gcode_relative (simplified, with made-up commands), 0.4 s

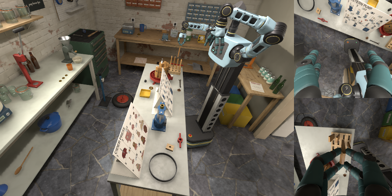R 217 -551 350, 1 -1 -100, -96 29 -1, 7, tips 20 -10 131, 19 13 131, -19 7 129, -19 -7 129. L 367 258 646, 0 0 -100, 0 -100 0, 112, tips 19 66 131, 19 -66 131, -19 -66 131, -19 66 131. Base. Camera 1007 1108 1022, -18 -73 -66, -98 20 6

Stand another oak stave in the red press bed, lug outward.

T1 G91 G1 X77.3 Y41.8 Z63.9 A-0.1 B0.2 C7.2 S0.0
T1 M100 (ring) 0.0 -1.1 1.1
T2 G91 G1 X-0.4 Y0.1 Z0.1
